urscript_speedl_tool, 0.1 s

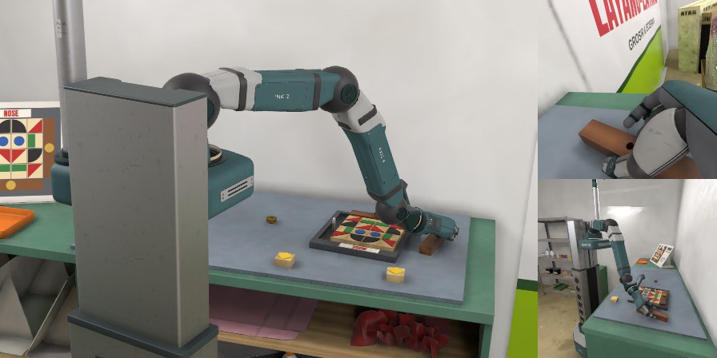R 449 783 1830, 18 60 78, 96 5 -26, 30, tips 15 16 124, 15 77 125, 6 44 74. Base. Camera 821, 1 33 94, 100 -2 0

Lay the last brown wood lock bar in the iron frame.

speedl(in_tool([-0.027, -0.015, -0.037, -0.06, 0.00, 0.04]), a=5)
rq_move(177)
set_thumb([0.000, 0.000, 0.000])
set_index([0.000, 0.000, 0.000])
set_middle([0.000, 0.000, 0.000])
set_base([0.000, 0.000, 0.00])
